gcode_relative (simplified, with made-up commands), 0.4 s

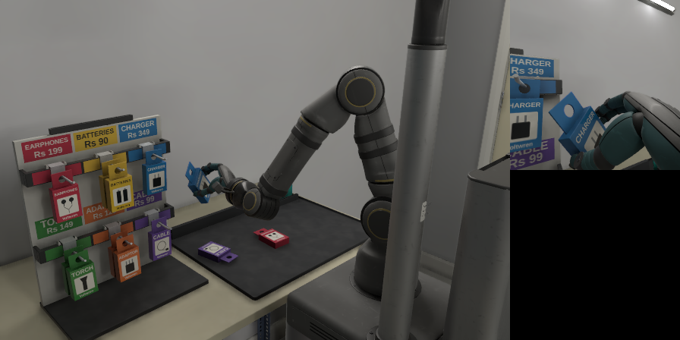R 492 169 260, 84 36 -40, 54 -67 52, 51, tips 13 7 105, 17 70 105, 3 70 105. Base. Camera -408 795 682, 70 -63 -34, -67 -74 0

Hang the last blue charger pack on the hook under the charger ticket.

G91 G1 X-19.5 Y27.0 Z15.8 A13.0 B-0.3 C-11.3 S35.7
